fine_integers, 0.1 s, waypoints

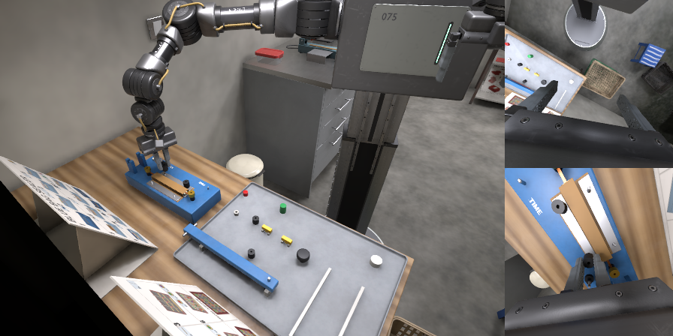R 357 -677 111, 0 0 -100, 82 -57 0, 18. L 296 111 466, 0 0 -100, 0 100 0, 110. Camera 991 -151 714, -73 -24 -64, -30 95 -2
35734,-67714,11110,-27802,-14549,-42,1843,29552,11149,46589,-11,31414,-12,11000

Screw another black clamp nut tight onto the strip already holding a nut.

35465,-68844,9910,-27513,-15224,-11,42,29552,11299,46575,-12,31418,-11,11000
